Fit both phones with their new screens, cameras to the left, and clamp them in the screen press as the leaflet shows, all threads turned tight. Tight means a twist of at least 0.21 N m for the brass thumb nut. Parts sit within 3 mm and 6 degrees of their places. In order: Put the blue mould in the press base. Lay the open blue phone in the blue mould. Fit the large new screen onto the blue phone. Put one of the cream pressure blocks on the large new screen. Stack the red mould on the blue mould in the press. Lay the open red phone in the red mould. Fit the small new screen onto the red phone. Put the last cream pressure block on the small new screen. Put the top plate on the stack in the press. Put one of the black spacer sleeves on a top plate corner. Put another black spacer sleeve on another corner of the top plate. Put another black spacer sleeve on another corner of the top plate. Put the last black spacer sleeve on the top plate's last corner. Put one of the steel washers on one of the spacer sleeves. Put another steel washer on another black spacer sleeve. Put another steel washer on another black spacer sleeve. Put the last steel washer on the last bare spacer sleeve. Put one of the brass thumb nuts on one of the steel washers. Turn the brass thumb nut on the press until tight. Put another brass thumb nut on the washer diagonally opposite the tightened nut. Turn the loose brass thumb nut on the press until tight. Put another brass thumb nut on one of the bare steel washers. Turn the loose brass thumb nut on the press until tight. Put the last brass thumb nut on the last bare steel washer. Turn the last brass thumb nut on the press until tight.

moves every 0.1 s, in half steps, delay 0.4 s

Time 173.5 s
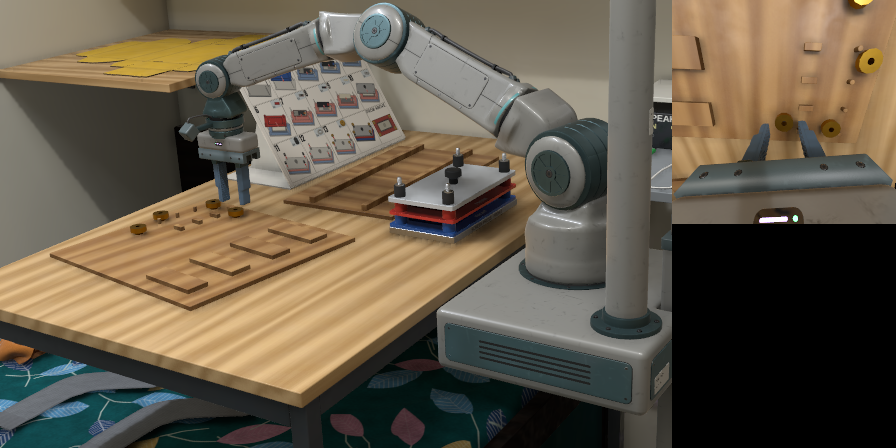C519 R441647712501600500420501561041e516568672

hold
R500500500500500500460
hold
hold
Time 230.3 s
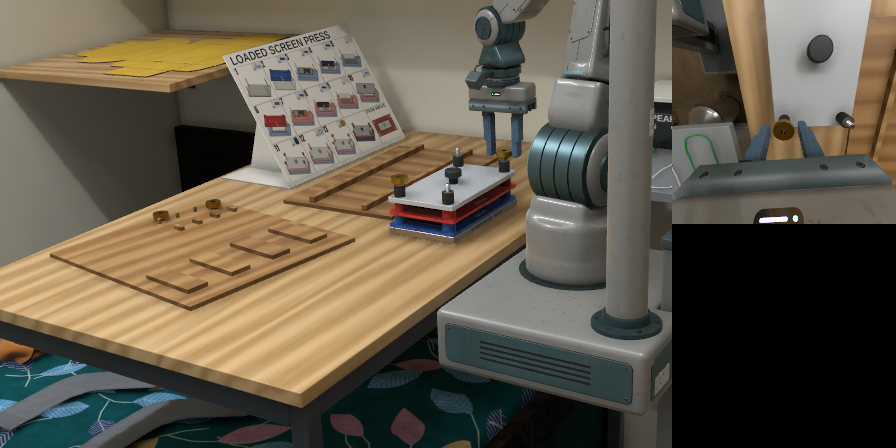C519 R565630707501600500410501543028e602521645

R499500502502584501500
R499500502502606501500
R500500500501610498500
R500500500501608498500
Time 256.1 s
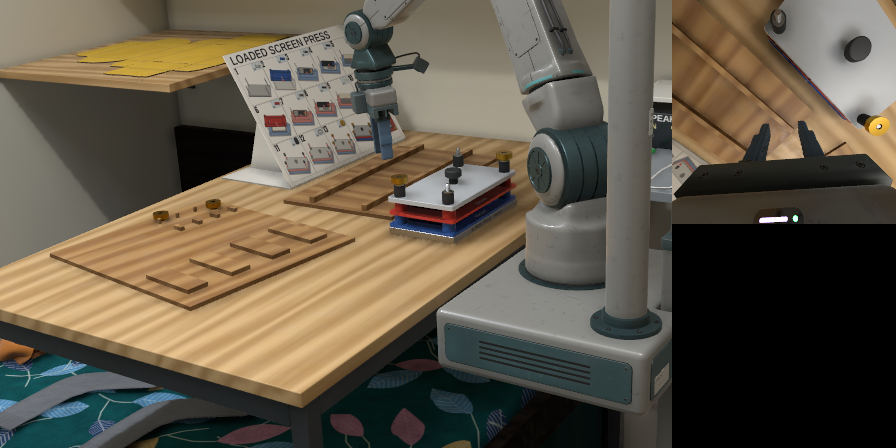C519 R506630716506600502537500407039e556528660

R384518518503408500500
R382518517504408501500e445570538
R382516517504408501500e444576535
R382516517504408501500e437582529
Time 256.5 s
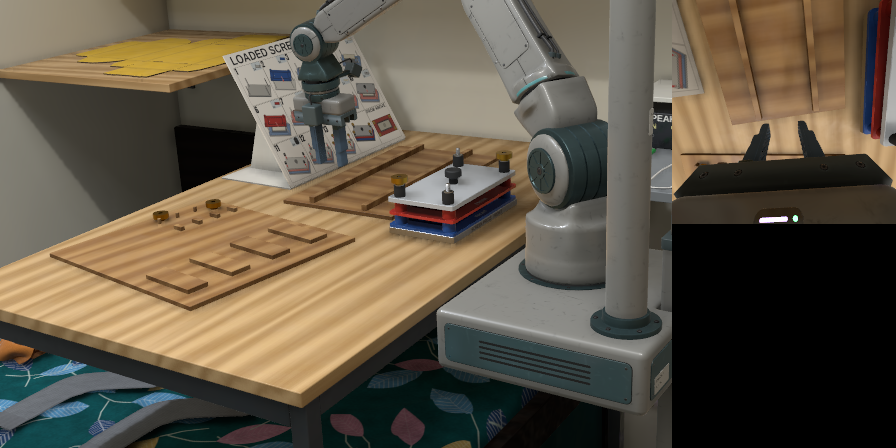C519 R481633720505600507587499451039e545540669

R381518516504408501500e428590520
R386518513502412501500
R396514513502420501500
R409512513503430502500
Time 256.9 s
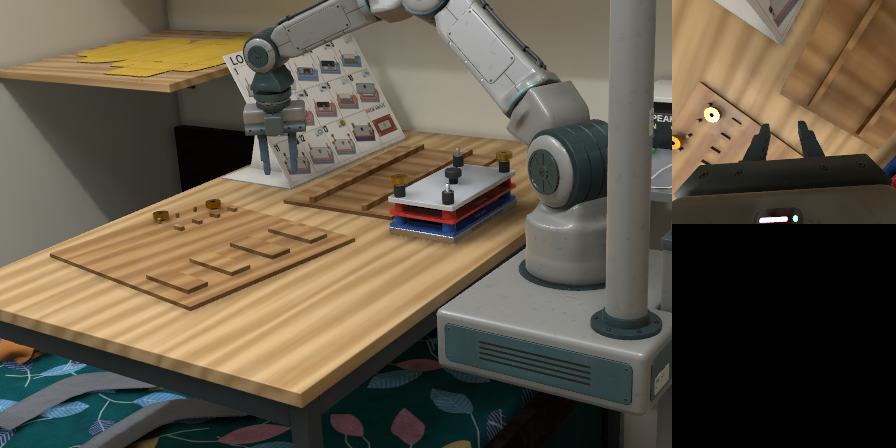C519 R460636723499599511600500507039e536551675

R431510507503446502500
R455508503502464501500
R478502503502482501500
R492500501
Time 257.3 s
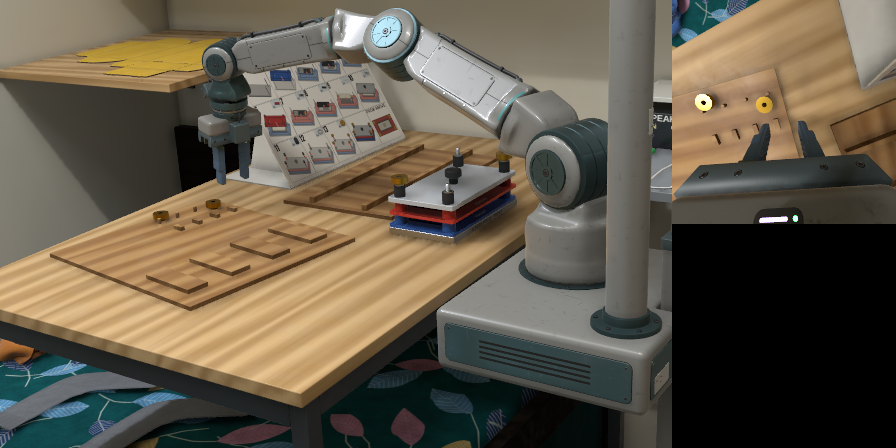C519 R437639726492599509578500563039e520571677

hold
hold
R499518502
R498538503
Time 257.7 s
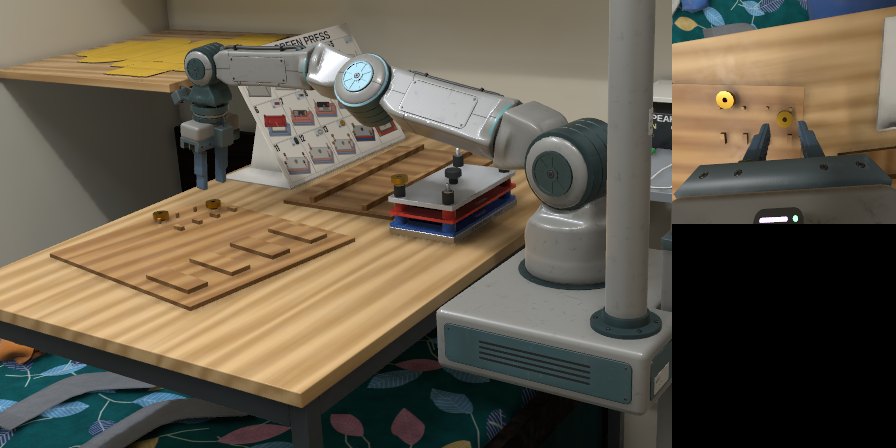C519 R429641726489599508562500579039e507588671

R498546503
R497540500
R499530502
R499522502
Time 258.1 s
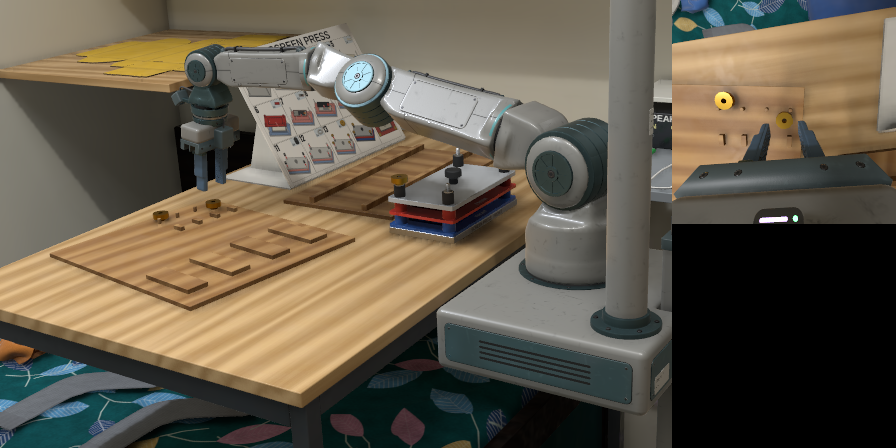C519 R429643727489599509562500578039e507588672

R500512500
hold
hold
hold
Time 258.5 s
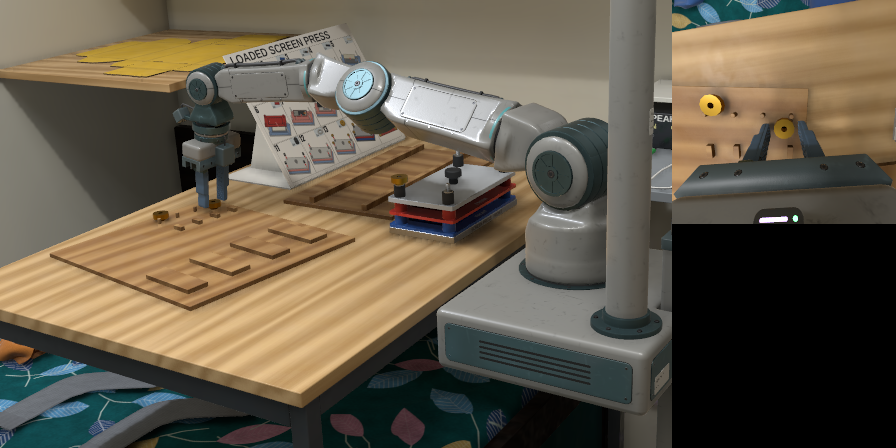C519 R428651727489599509562500578039e507591673

R500500500500500500461
hold
hold
hold
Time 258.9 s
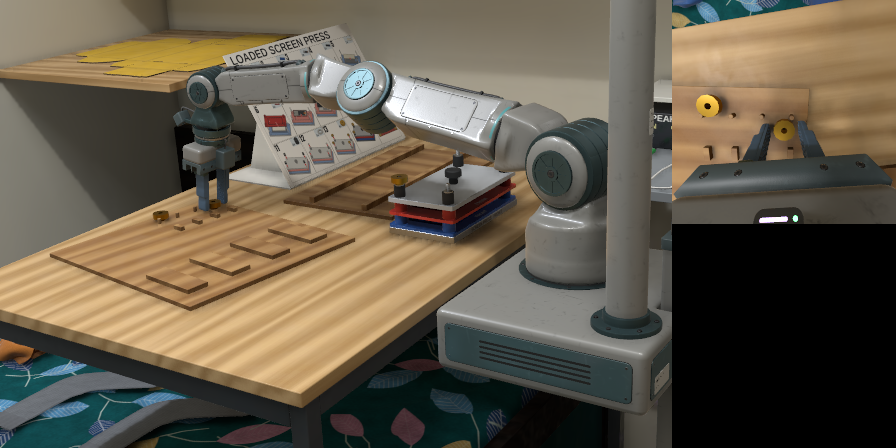C519 R428652727489599509562500578039e508591673

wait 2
R507480501
R520462500500498500500
R547452501500494500500
R570456499500490500500e591398543
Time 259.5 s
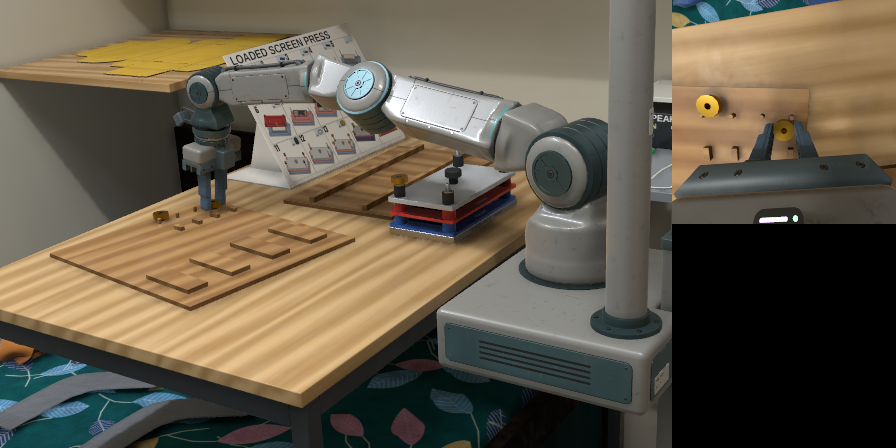C519 R428652727489599509562500578029e508591673

R596462497500486500500
R613466495497484500500
R625468493497484500500
R627470493498484499500
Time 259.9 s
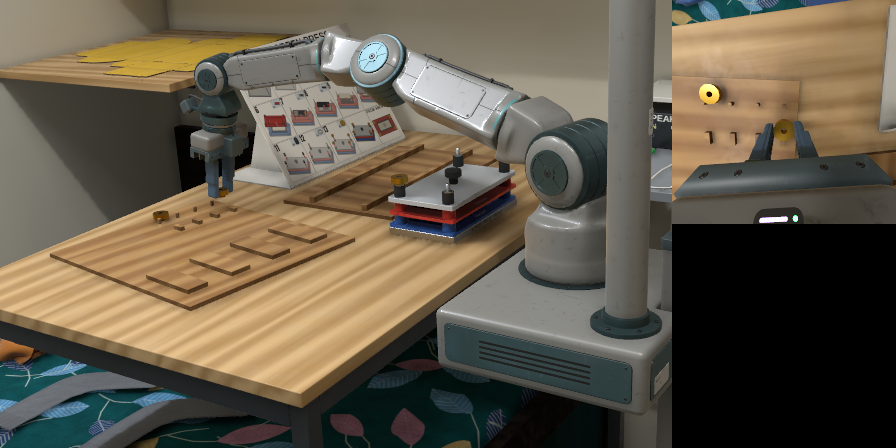C519 R434645727489599509560499580029e514581676

R627470493498482499500e614430500
R626470495498482499500e613440495
R628470496498484499500e609446487
R626470495498484499500
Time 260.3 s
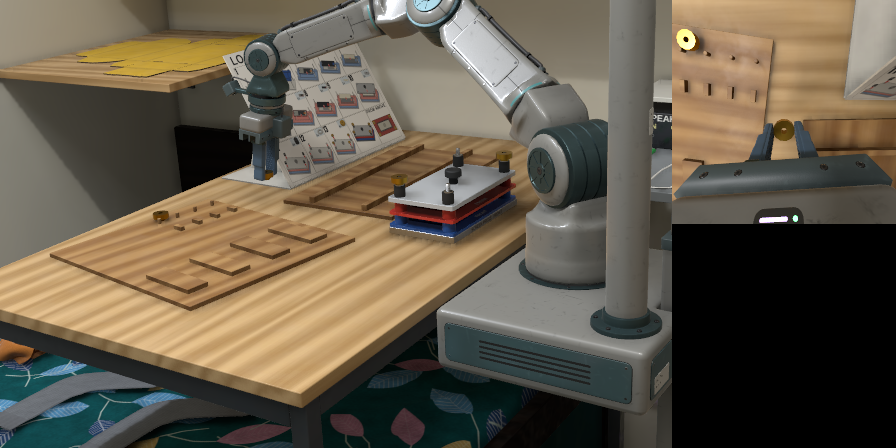C519 R458638726487599508551500586029e539559683

R626470492498482499500
R626468495498482499500
R626468495498482499500e598464462
R626470495497484500500
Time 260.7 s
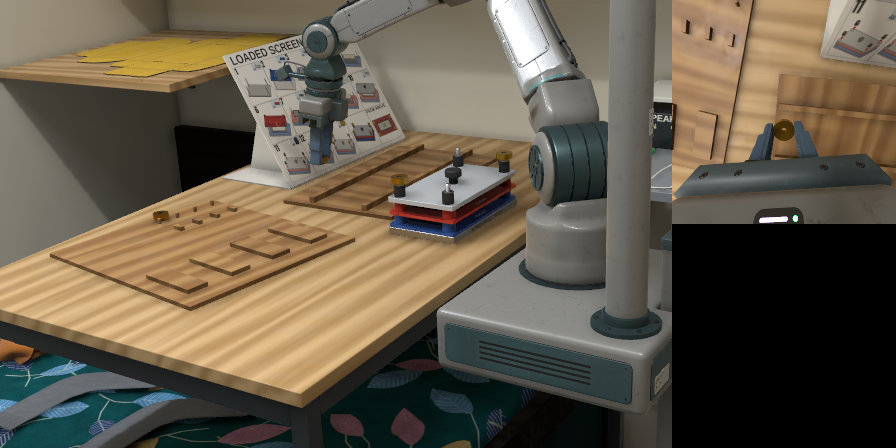C519 R485631725487599506540499592029e562545681

R628470496497484500500
R628468496498482499500
R621472495498482499500
R609478497498486499500e569490457
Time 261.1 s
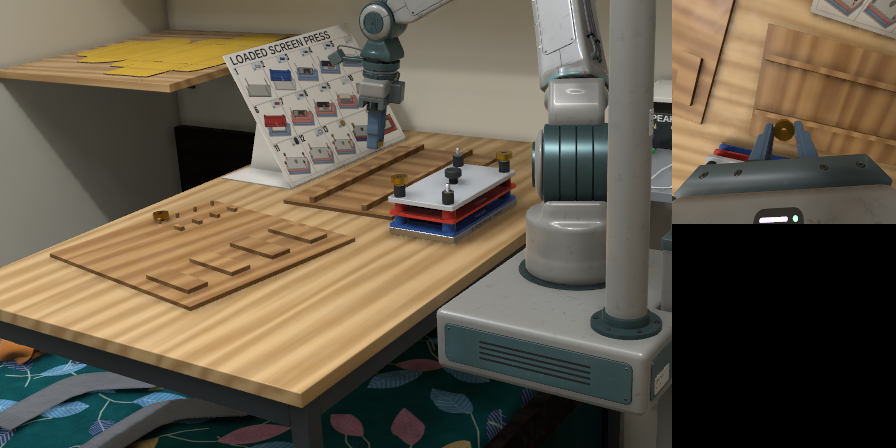C519 R514624723486599504527499596029e588534671

R582488498498490499500
R552498498500492500500
R524502498
hold
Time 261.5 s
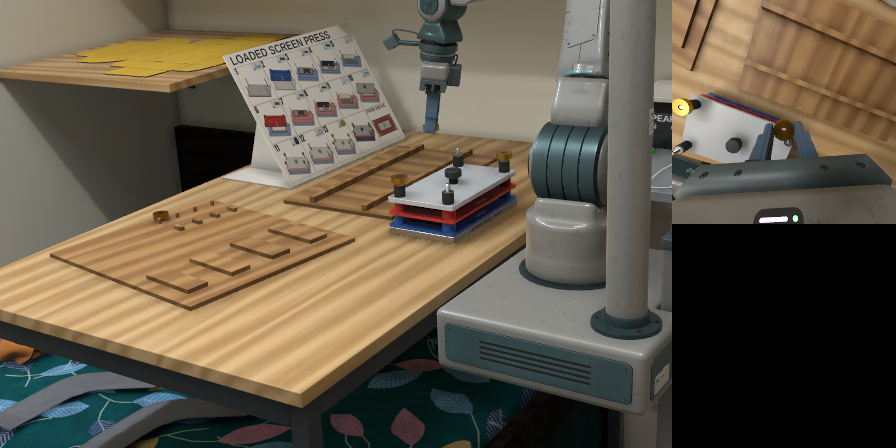C519 R536619722486599503516500599029e600530662

hold
hold
R498512499
R498524499
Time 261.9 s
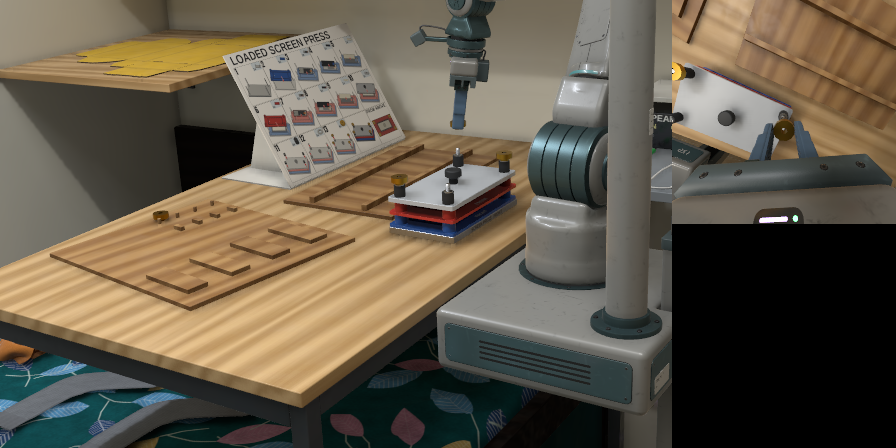C519 R546619721486599502512499599029e608530658

R496534499
R496534499
R497528498
R500522500
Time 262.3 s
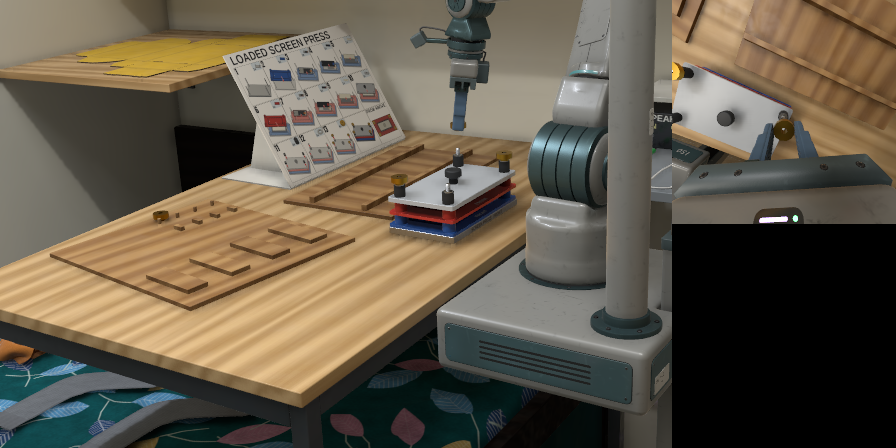C519 R546620721486599502512500599029e608530658

R501518498
R500516500
R500512500
R500508500
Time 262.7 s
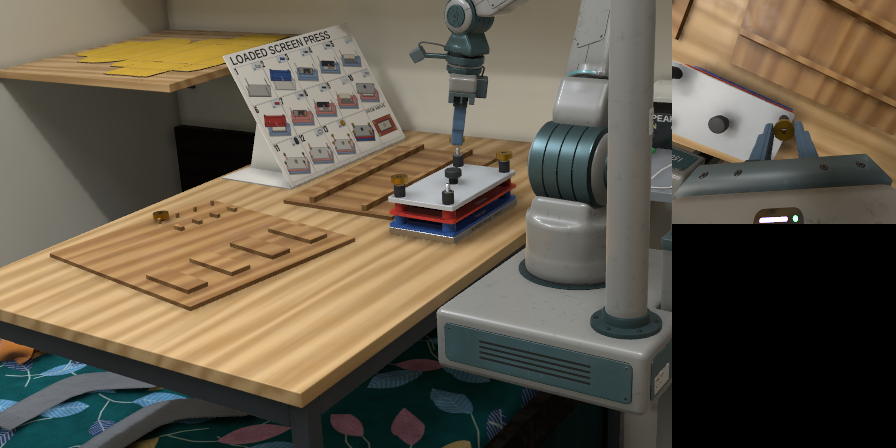C519 R545627721486599502512500599029e607532661

R500504500
hold
hold
R499502502501544498500
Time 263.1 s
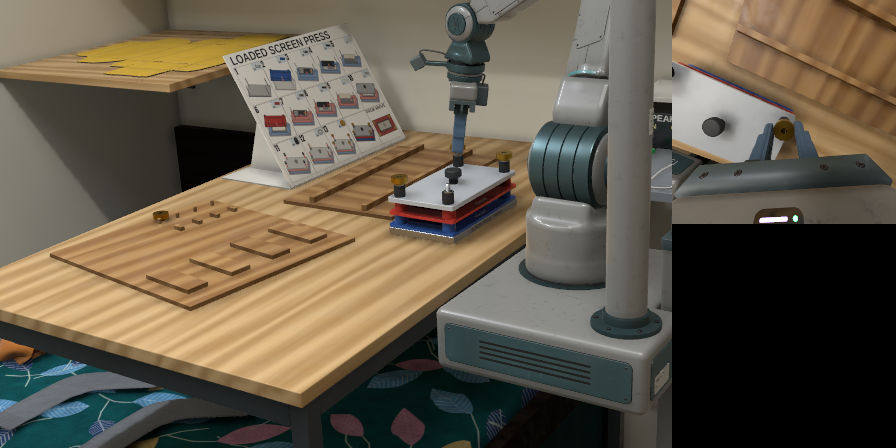C519 R545630721486599502512500599029e607533662

R499502502500590497500e450464473
R500500503498612496500
R502500501498612496500
R500500500500612497500
R500500500498614499500e445484485
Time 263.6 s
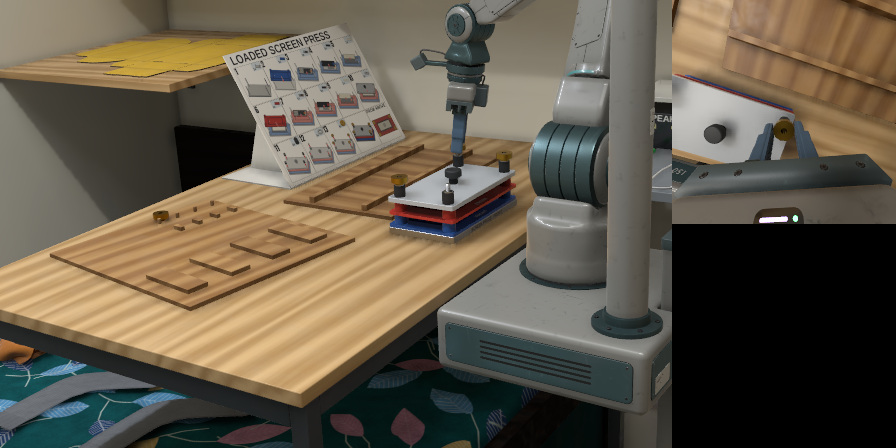C519 R545630721487599505532500595029e605531661

R500500500497614500500
R500498500497612500500
R500498500497612500500
R500498500496612502500e469500504
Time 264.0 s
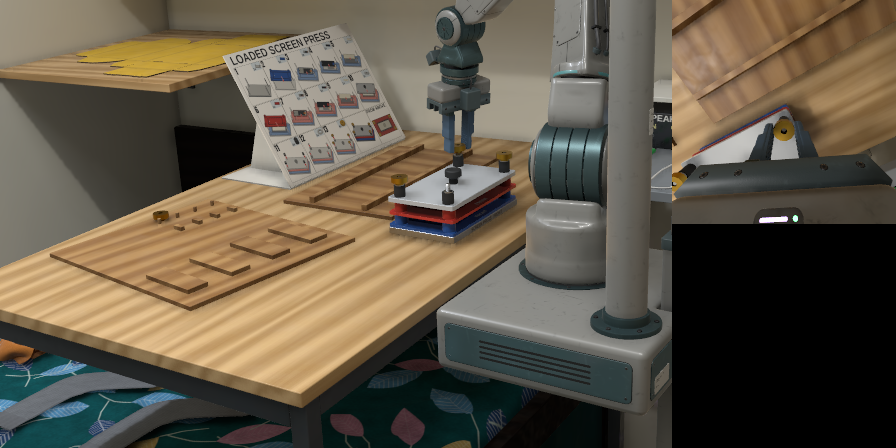C519 R546630721496599510591500542029e592524655

R498498499498612503500
R498498499500612503500
R497498500500612503500e480500502
R497498500499612504500
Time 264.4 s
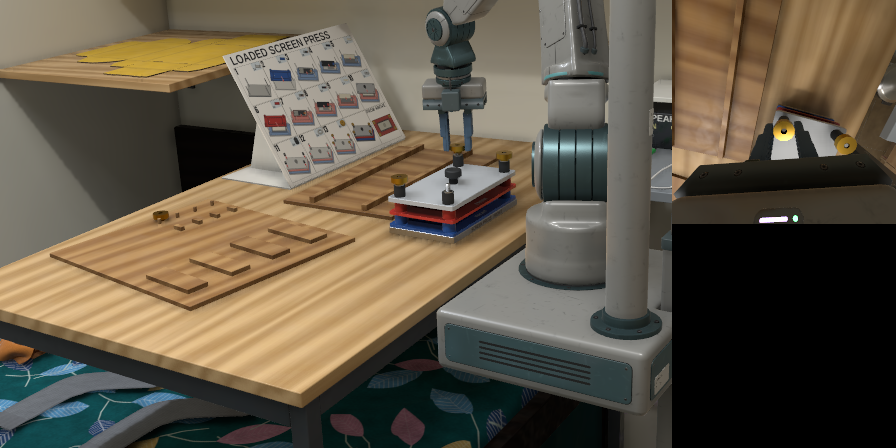C519 R546630721503600507593500463029e582522654

R497498500501614506500
R497498500502612504500
R497498500503612505500
R499498502505612504500e489498491
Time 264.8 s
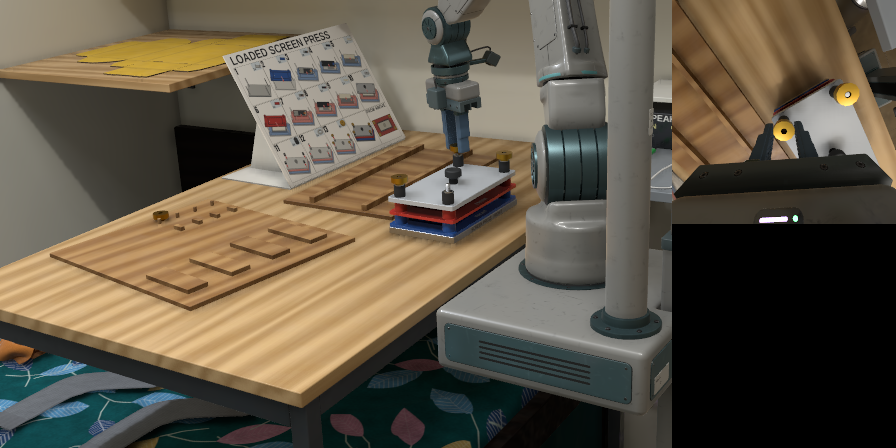C519 R546630721505600501537499407029e577522655

R500498500503612502500
R500498500503606502500
R500498500503568502500
R498498499502526501500
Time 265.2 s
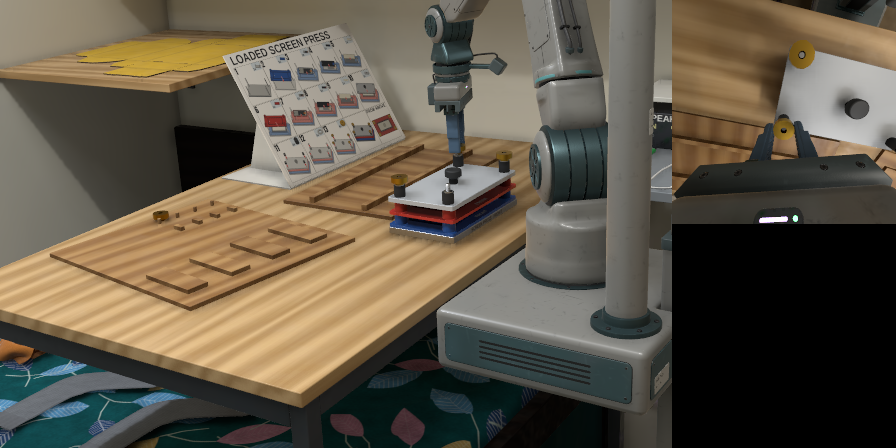C519 R546630721502600499458500409027e573522654

hold
hold
R498498499500500500514
hold
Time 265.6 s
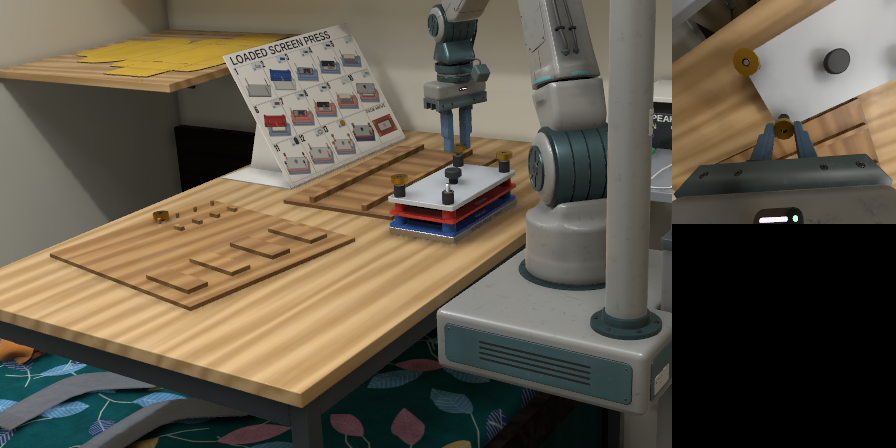C519 R546630721500600500414500449027e570522653

hold
hold
R502500501500492500500
R503502500500456500500
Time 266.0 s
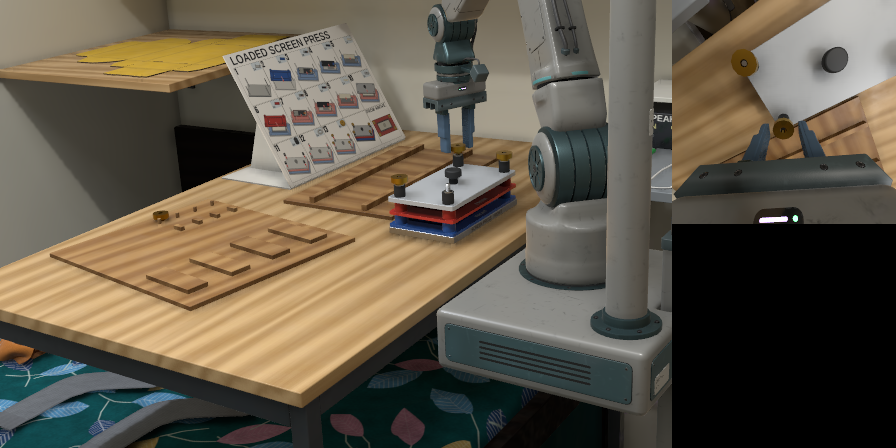C519 R545630721500600500414500450041e570522653

R503502500500416500500
R501502498500396500500e524502508
R500502500500392500500
R500500500500392500500
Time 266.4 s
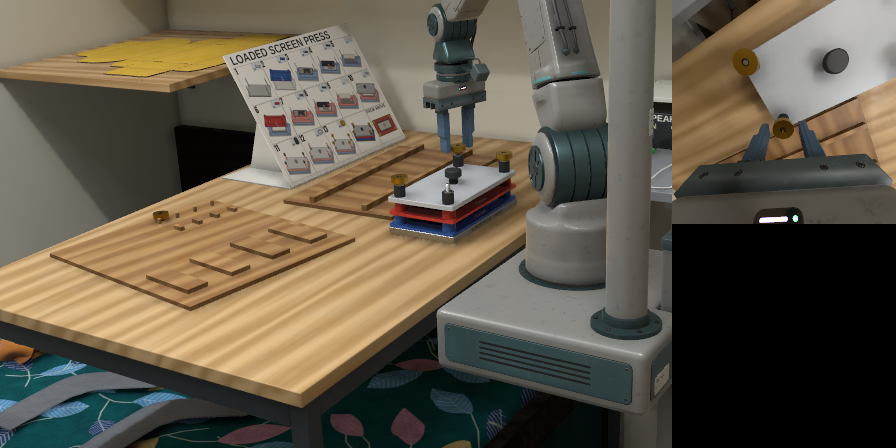C519 R546630721500600500416500445041e570522653

R500500500499390502500
R500500500497390500500e525506510
R502500501498392499500
R500500500500392500500
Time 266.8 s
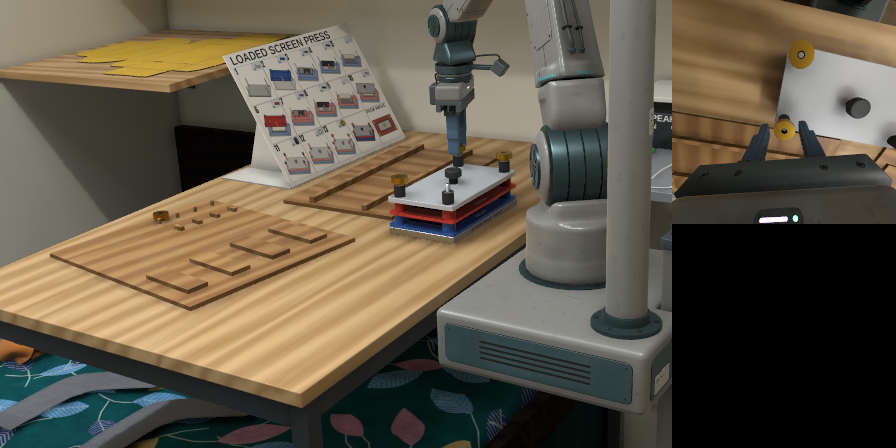C519 R546630721500600500475500403041e574522654

R498500499500392500500e528506509
R500500500500392500500
R502500501497392500500
R498500499498392499500e530510513
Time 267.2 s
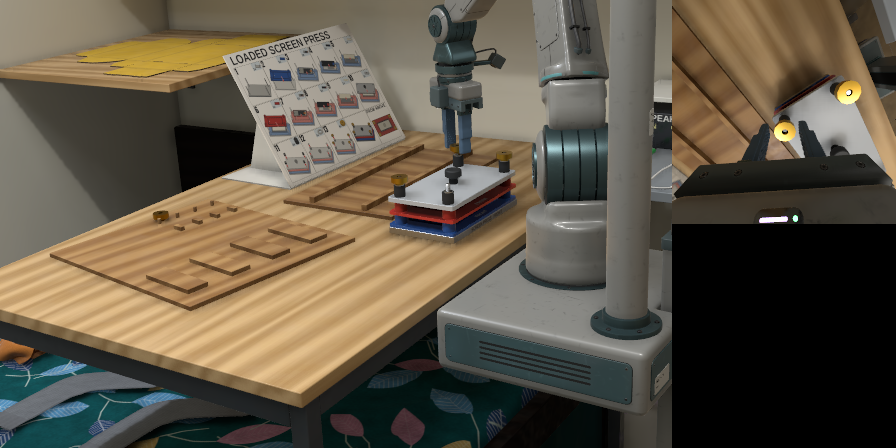C519 R546630722500600500551500414041e578523656

R498502499500392500500
R501502498500392500500
R500500500498390499500
R500500500498390499500e536518518
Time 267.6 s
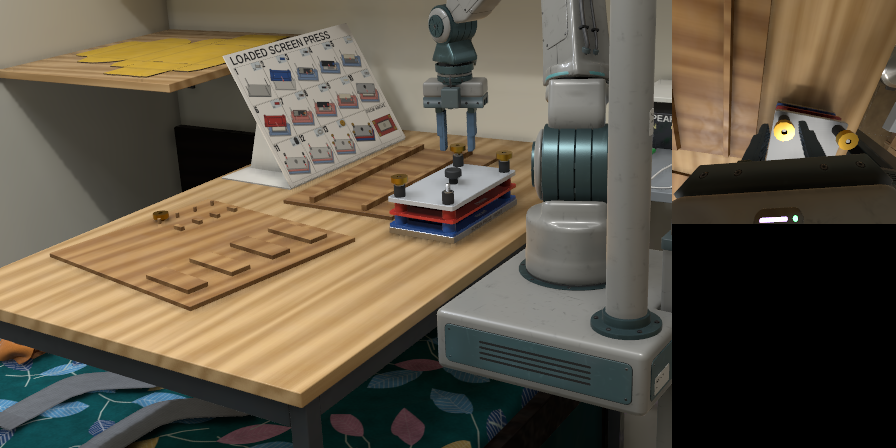C519 R545630721500600500599500485041e586525658

R500500500497392500500
R503500500497392500500
R499500502500398500460e535520517
R500500500500436500500
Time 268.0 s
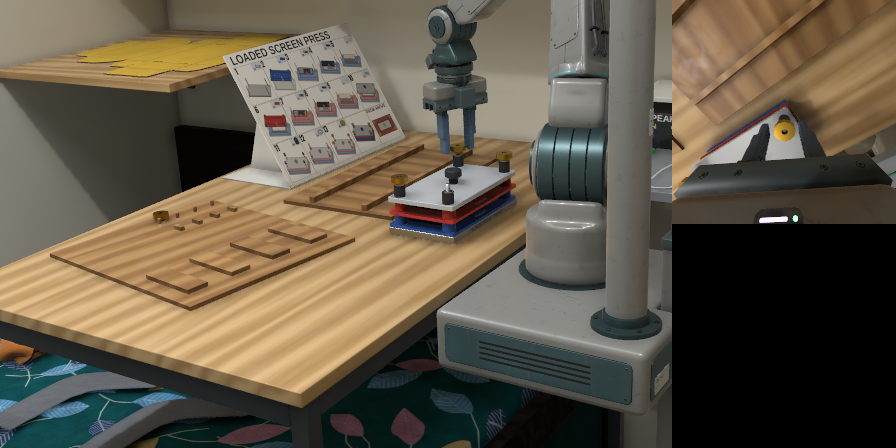C519 R545630721500600500586500552041e590527660

R500502500500476500500
hold
R500502500500508500500
R500502500500544500500
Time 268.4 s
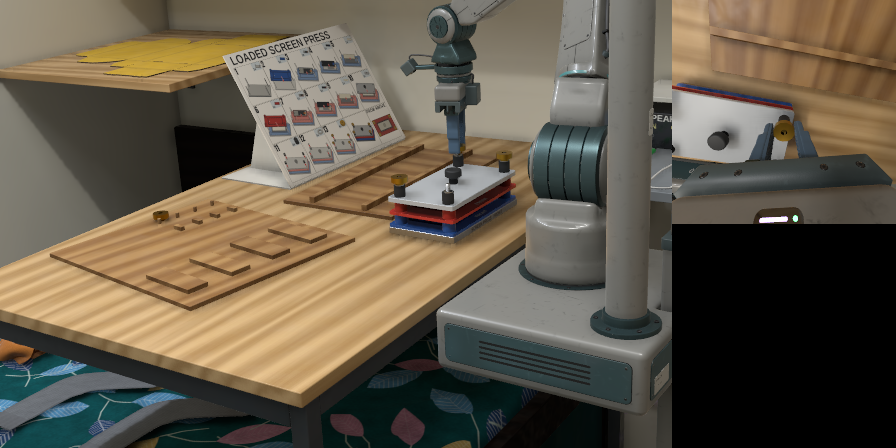C519 R545630721500600500529500596028e598531664

R500500500500584500500
R500500500500606500500e467482484
R500500500500610500500
R500500500502608501500
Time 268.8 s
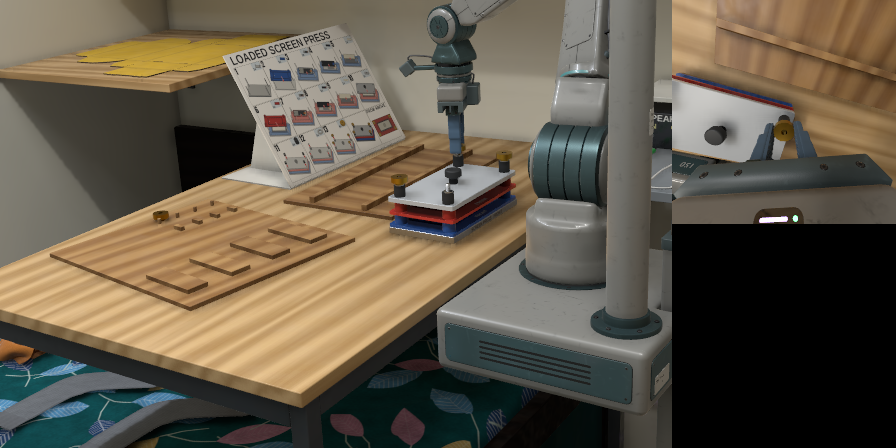C519 R545630721500600500536500593027e598531664

R500500500503608500500
R500500500501608498500e470488487
R500500500501608498500
R500500500501608498500
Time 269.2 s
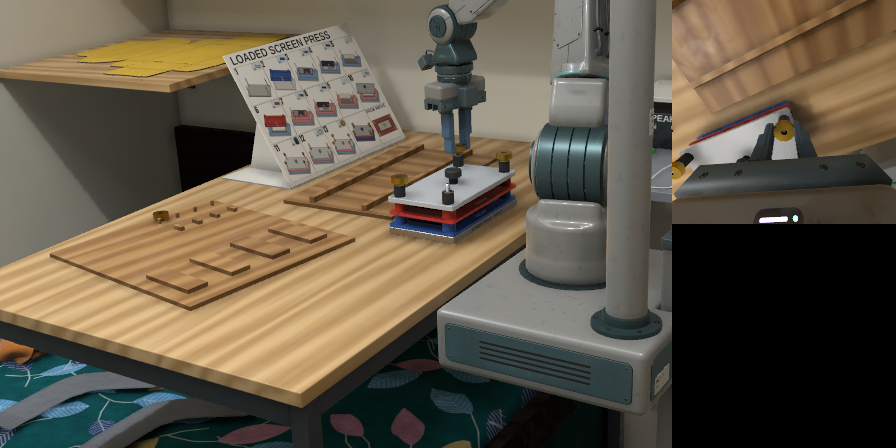C519 R545630721500600499586500550027e593528661

R498500499501610498500
R498500499501610498500e475492490
R498500499501608498500
R498500499500608500500
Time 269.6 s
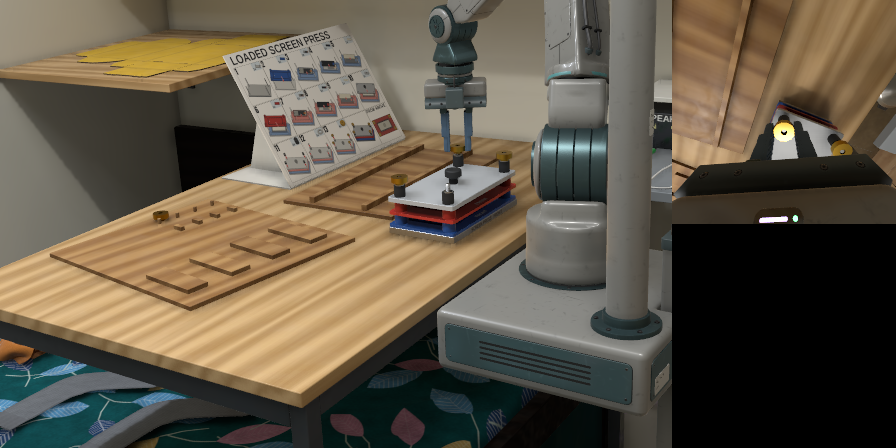C519 R546630721500600500597500475027e586525658

R497500500500608500500
R497500500501608498500
R497500500503608500500e481496492
R499500502503608500500
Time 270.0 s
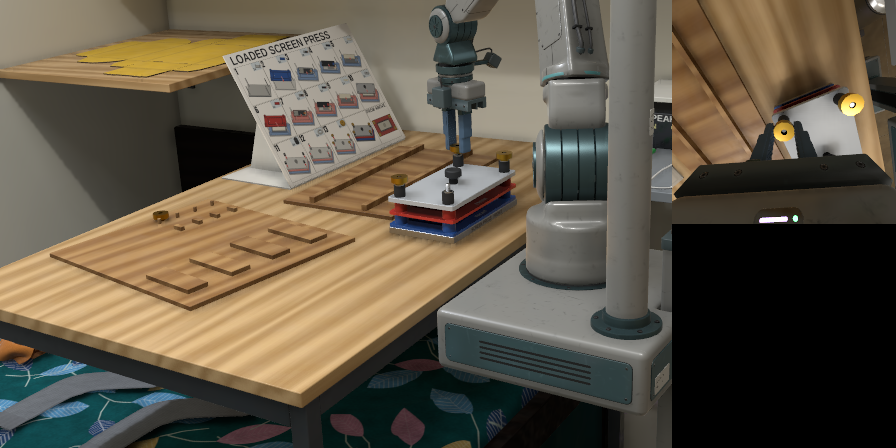C519 R546631721500600500550500414027e580523656

R499500502502608501500
R499498502502608501500
R498498503503602500500
R498498503501566498500
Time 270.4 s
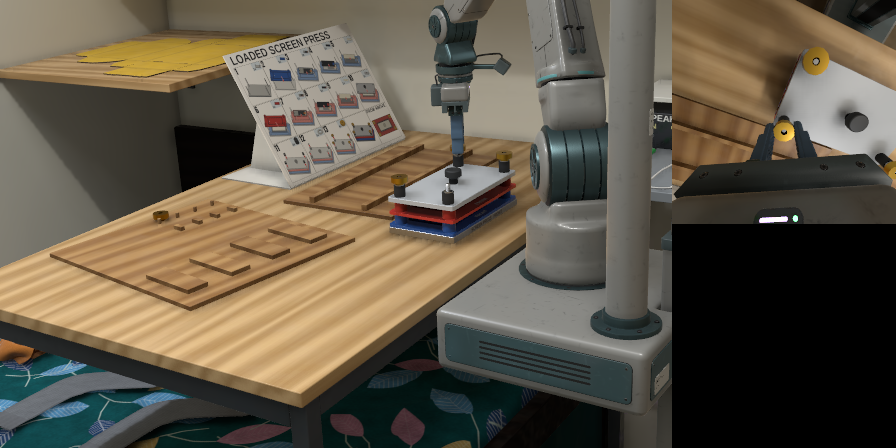C519 R546631721500600500475500403027e575522654

hold
R498498503503504500500
hold
hold
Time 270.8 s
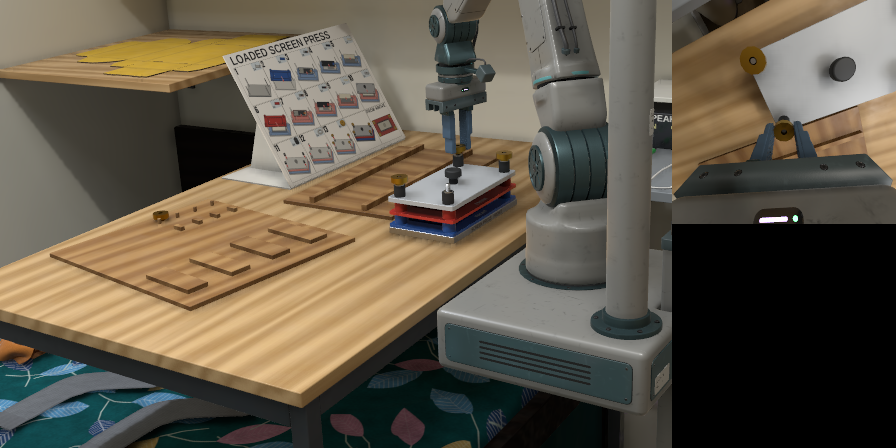C519 R546631721500600499416500445027e570522653

R498498503500498500514
hold
hold
hold
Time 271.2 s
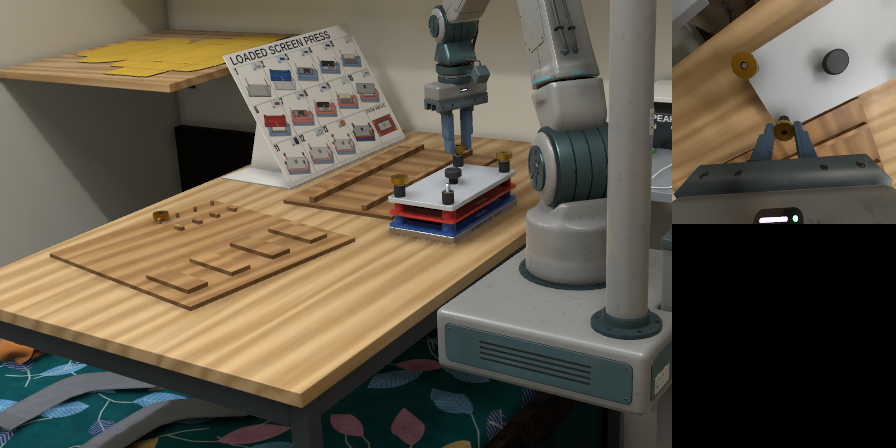C519 R546631721500600499413500450027e569522653

R501500498503492500500
R500500500500456500500e516500502
R500500500500416500500
R502500501500396500500
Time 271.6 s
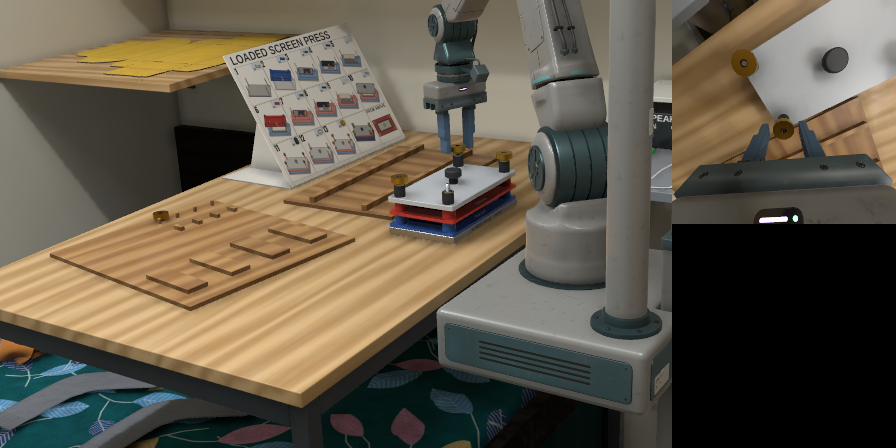C519 R546630721500600499414500449041e569522653

R501502498500392500500
R500500500498392499500e525504510
R502500501498392499500
R502500501499390502500
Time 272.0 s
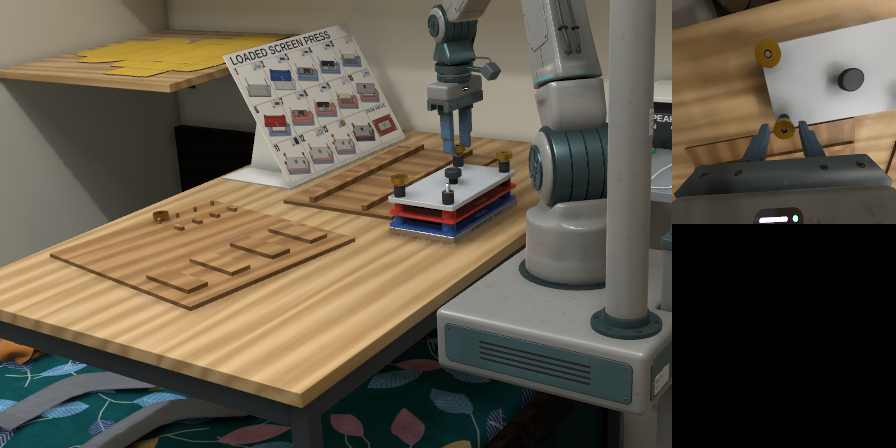C519 R546630722500600500440500420041e572522653

R498500499499390502500
R498500499500392500500
R500500500500392500500e529506512
R500500500498392499500
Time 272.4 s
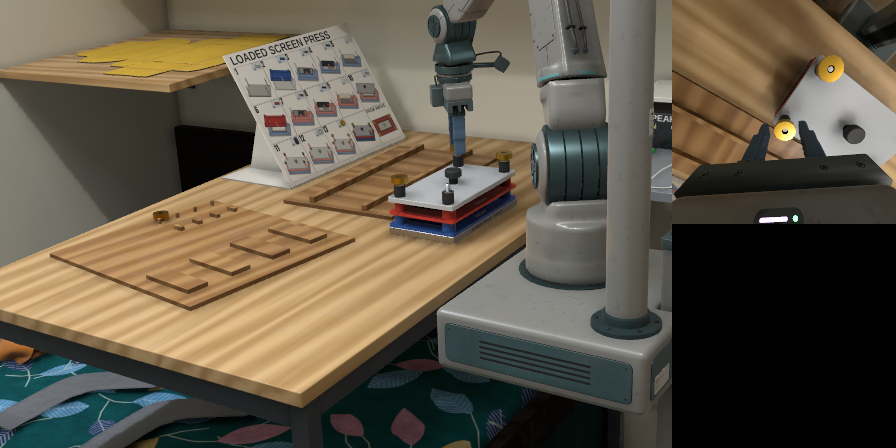C519 R546630721500600500514500401041e576523655

R502500501498392499500
R500502500498392499500e530512511
R498502499499392502500
R500500500499392502500
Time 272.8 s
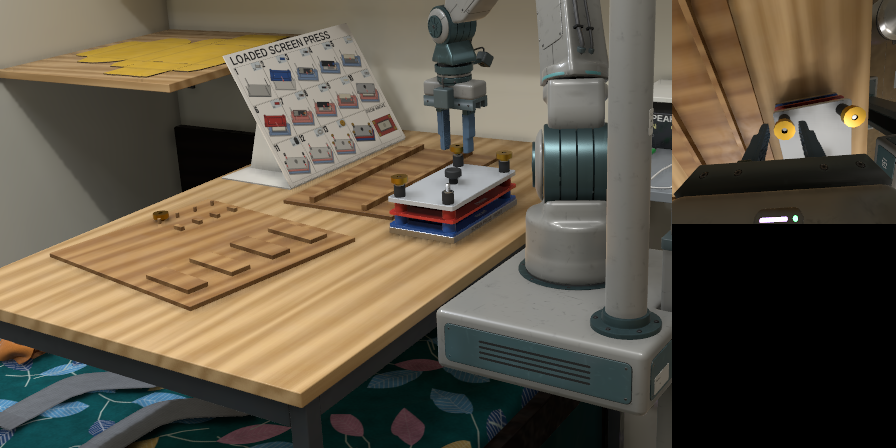C519 R546630721500600500580500440041e581523656

R500500500498390499500e533512516
R500500500498390499500
R502500501500392500500
R500500500500392500500e538520517
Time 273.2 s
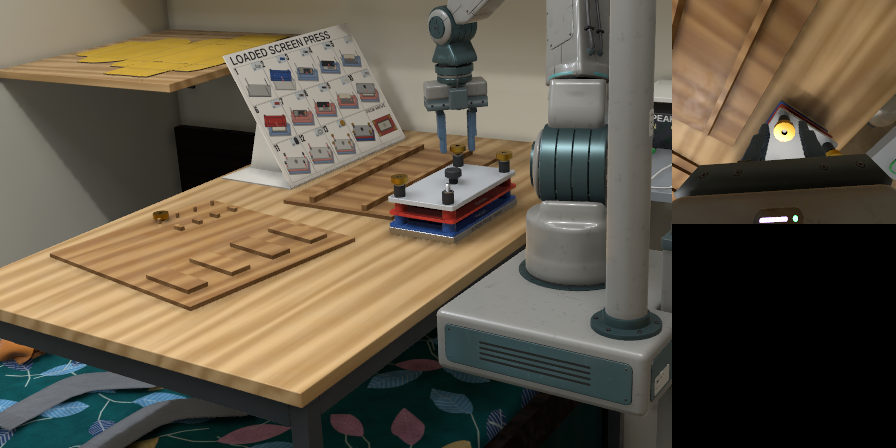C519 R545630721499600500597500524041e589526659

R500502497498400499500
R502502501498436499500
R500500500500474500500
hold
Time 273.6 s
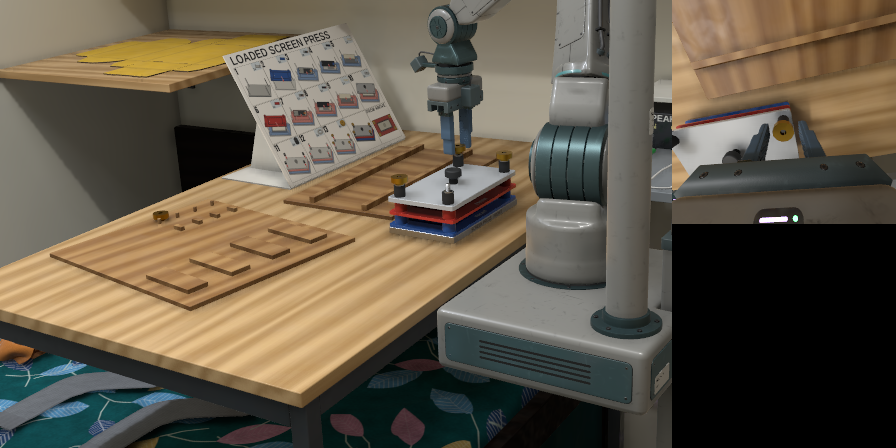C519 R545630721500600500560500580041e594528662

R500500500500500500460
hold
hold
hold
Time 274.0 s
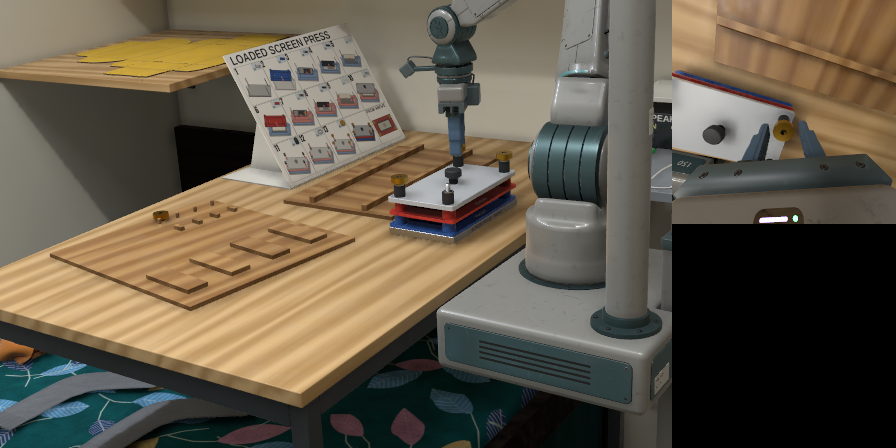C519 R545630721500600500524500597041e599531664

R499500502500508500500
R499500502500544500500
R499500502502584501500
R499500502502606501500e468482483
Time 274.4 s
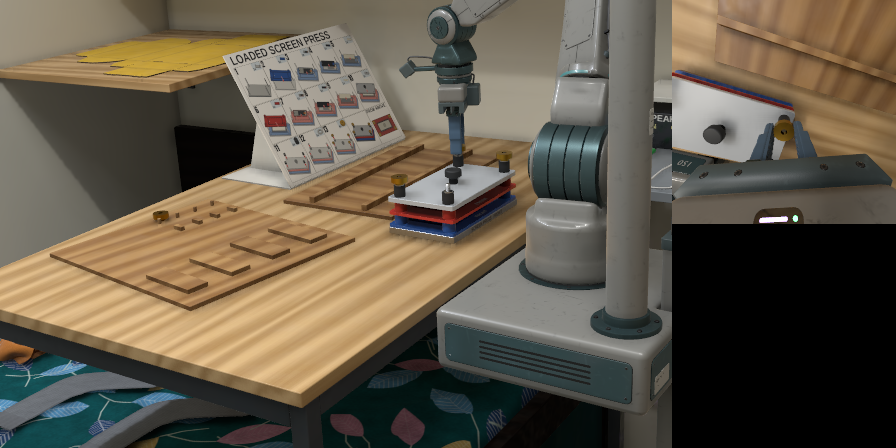C519 R545631721500600500524500597027e599531664

R499500502502610501500
R499498502503608500500
R499498502503608500500
R499498502503610500500e470486487
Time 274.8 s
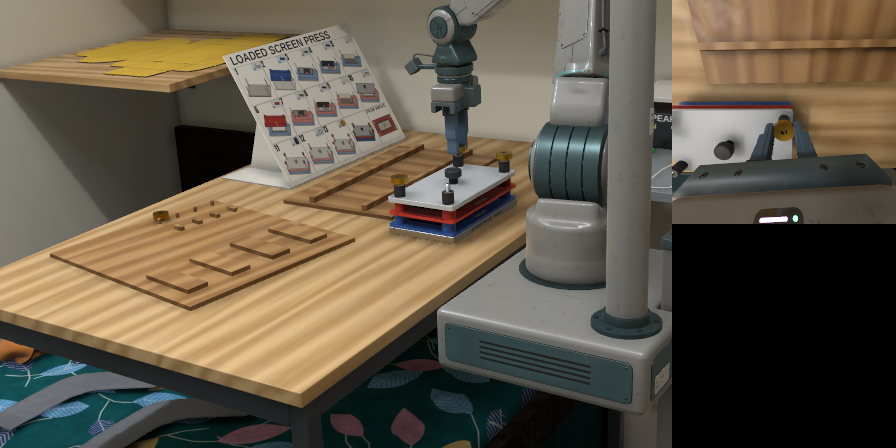C519 R546631721500600500568500574027e594529662

R500498500501610498500
R499498502501608498500
R499498502503608500500
R499498502501608498500
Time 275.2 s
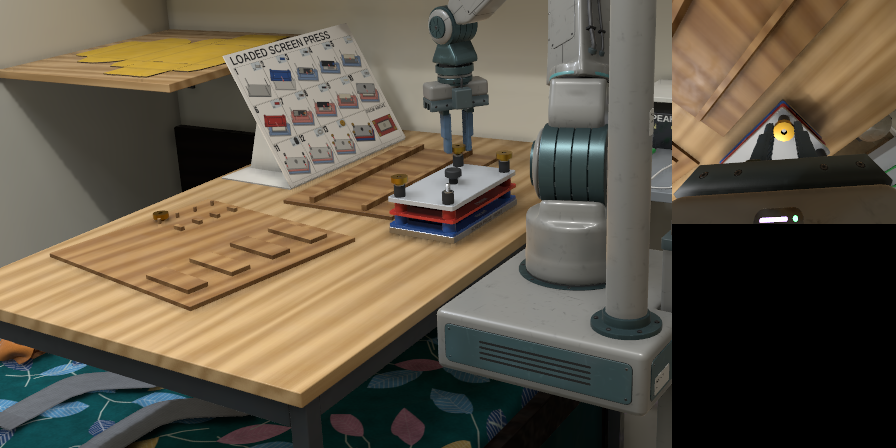C519 R546631721500600500599500514027e588526659

R499498502501608498500e477494490
R499498502503608500500
R499498502503610500500
R499498502501610498500
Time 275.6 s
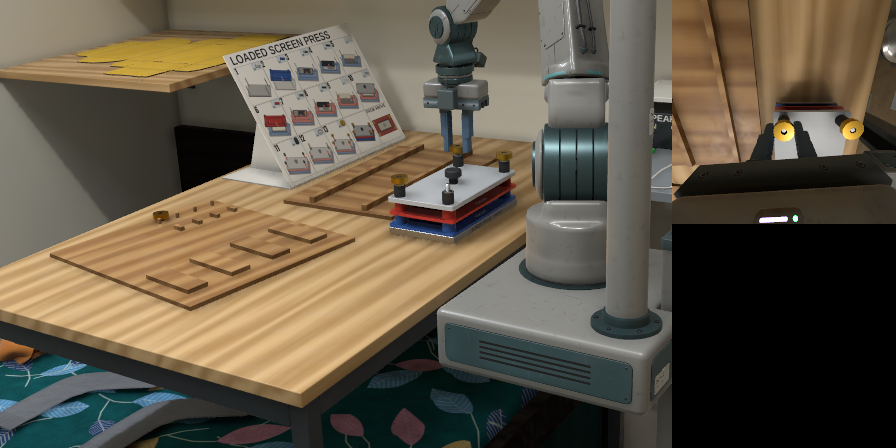C519 R546631721500600500580500440027e582524657

R499498502501608498500
R499498502503608500500e483496492
R499498502503608500500
R499498502503608500500
